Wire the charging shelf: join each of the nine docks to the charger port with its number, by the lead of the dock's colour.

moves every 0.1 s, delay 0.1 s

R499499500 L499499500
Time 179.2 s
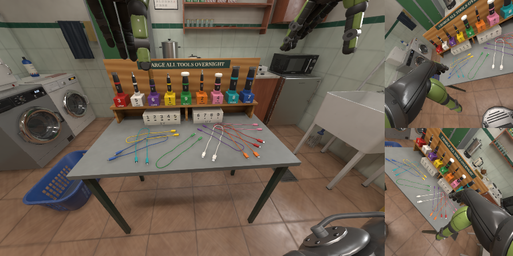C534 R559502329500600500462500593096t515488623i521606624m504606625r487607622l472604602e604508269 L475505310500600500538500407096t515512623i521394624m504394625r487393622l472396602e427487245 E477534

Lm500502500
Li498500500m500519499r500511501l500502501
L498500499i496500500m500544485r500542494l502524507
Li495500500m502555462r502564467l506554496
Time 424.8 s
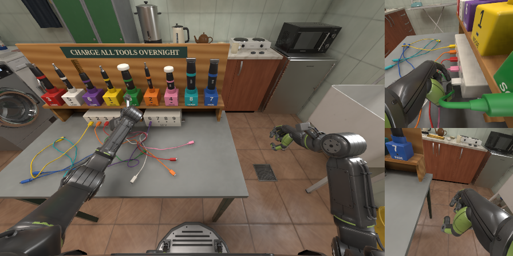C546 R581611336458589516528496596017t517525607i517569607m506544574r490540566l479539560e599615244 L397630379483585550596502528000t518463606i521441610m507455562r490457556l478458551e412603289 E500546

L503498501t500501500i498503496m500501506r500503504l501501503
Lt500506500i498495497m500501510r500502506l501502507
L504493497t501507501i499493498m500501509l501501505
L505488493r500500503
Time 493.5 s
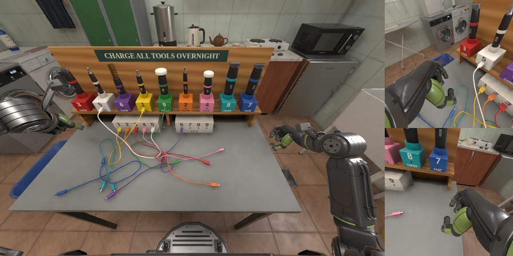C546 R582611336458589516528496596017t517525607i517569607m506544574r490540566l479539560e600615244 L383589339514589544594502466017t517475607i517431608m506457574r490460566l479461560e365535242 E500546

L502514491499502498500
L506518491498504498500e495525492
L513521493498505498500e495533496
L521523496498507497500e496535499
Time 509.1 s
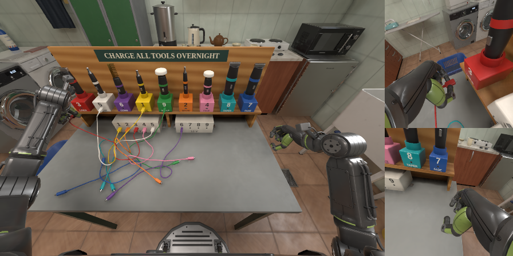C546 R582611335458589516528496596017t517525607i517569607m506544574r490540566l479539560e600615243 L354601366497592539600504499004t519467607i518442609m506455562r489456555l477458550e382587275 E500546

hold
L500497505501503500500
L501496512501505500500
L502496513501505500500
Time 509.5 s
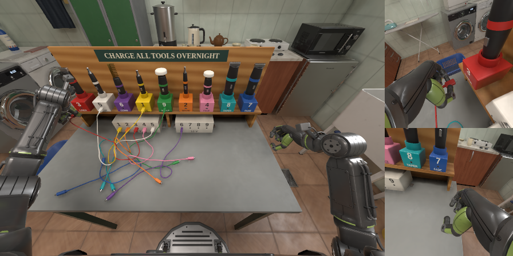C546 R582611335458589516528496596017t517525607i517569607m506544574r490540566l479539560e600615243 L354601369499592540600504495004t519467607i518442609m506455562r489456555l477458550e383586277 E500546

L502496512501505499500
hold
L500498501501501500500
hold
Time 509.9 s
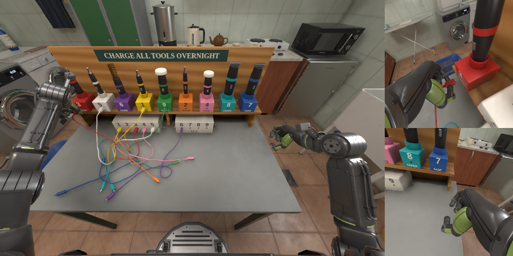C546 R582611335458589516528496596017t517525607i517569607m506544574r490540566l479539560e600615243 L355600372501591541599503490004t519467607i518442609m506455562r489456555l477458550e384586278 E500546

hold
hold
L501499504501500500500
L501500508502501500500
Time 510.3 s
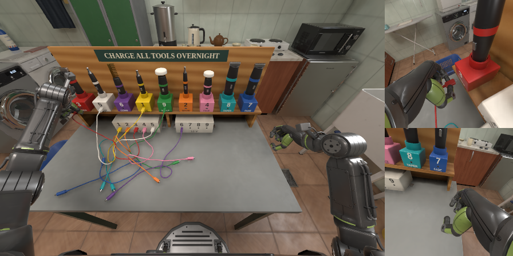C546 R582611335458589516528496596017t517525607i517569607m506544574r490540566l479539560e600615243 L355600373501591542599503490004t519467607i518442609m506455562r489456555l477458550e384586279 E500546

L501500508t499484491
L501499505
L502497502
L502496500
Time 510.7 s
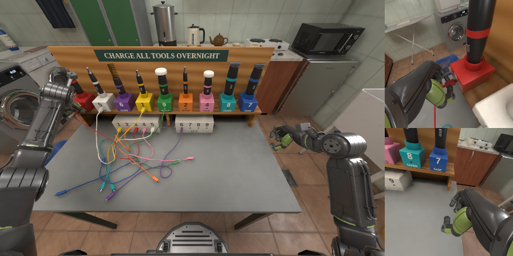C546 R582611335458589516528496596017t517525607i517569607m506544574r490540566l479539560e600615243 L355600376502590543599503490004t518467607i518442609m506455562r489456555l477458550e386585281 E500546

L501498500
L500500500t500483490i504519487
L499501500
L499502499t501484491i504517488
